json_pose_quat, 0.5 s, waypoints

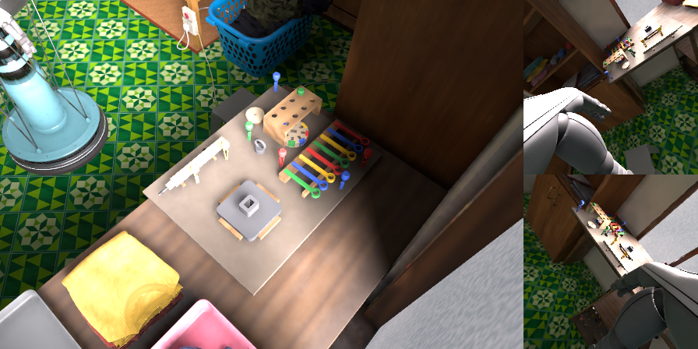R 470 -210 259, 0 0 -100, 100 0 0, 96, tips 15 -12 123, 21 106 124, 4 106 125. L 466 169 323, 0 0 -100, -100 0 0, 96, tips 15 12 123, 21 -106 124, 4 -106 125. Base. Camera 1399 -721 991, -20 49 -85, 91 41 2
{"right": {"position": [0.470, -0.210, 0.259], "rotation": [0.001, 0.707, 0.707, 0.001], "gripper": 0.096, "thumb": [0.015, -0.012, 0.123], "index": [0.021, 0.106, 0.124], "middle": [0.004, 0.106, 0.125]}, "left": {"position": [0.466, 0.169, 0.323], "rotation": [0.000, -0.707, 0.707, -0.001], "gripper": 0.096, "thumb": [0.015, 0.012, 0.123], "index": [0.021, -0.106, 0.124], "middle": [0.004, -0.106, 0.125]}, "base": [0.000, 0.000, 0.000]}

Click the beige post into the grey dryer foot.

{"right": {"position": [0.471, -0.210, 0.259], "rotation": [0.000, 0.707, 0.707, 0.000]}, "left": {"position": [0.467, 0.169, 0.323], "rotation": [0.000, -0.707, 0.707, 0.000]}, "base": [0.061, -0.003, -0.033]}
